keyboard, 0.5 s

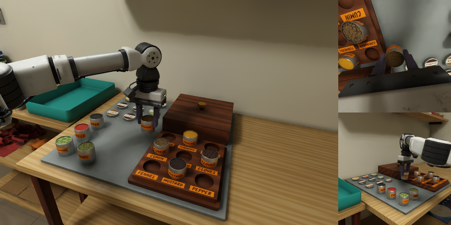R -55 357 586, 0 100 -1, -95 0 32, 47. Base. Camera 1302, 2 48 88, 100 -5 0

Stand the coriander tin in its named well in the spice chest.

> d68 f4 s21 x16
